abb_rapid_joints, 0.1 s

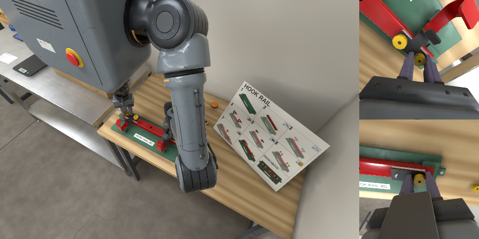R joints -34 26 -33 112 -1 -71 24, 137 -163 64, 0 0 -100, 31 -95 0, 30. L joints 53 24 -131 109 -43 -49 -157, 138 129 68, 0 0 -100, -58 81 0, 25. Torso joints 715. Base. Camera -299 -445 917, 51 30 -81, 50 -87 -1
T_ROB_R: MoveAbsJ [-33.6,26.2,-33.0,112.0,-1.2,-70.8,24.2], vmax, fine, tool0;
T_ROB_R: g_MoveTo 30.1;
T_ROB_L: MoveAbsJ [52.7,23.6,-130.5,109.1,-43.1,-49.3,-157.3], vmax, fine, tool0;
T_ROB_L: g_MoveTo 24.8;
Set_torso [714.7];
Set_base [0.0,0.0,0.0];

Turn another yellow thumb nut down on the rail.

T_ROB_R: MoveAbsJ [-33.5,26.2,-33.1,112.0,-1.2,-70.8,24.2], vmax, fine, tool0;
T_ROB_R: g_MoveTo 41.6;
T_ROB_L: MoveAbsJ [52.6,23.5,-130.4,109.1,-43.1,-48.8,-157.4], vmax, fine, tool0;
T_ROB_L: g_MoveTo 39.8;
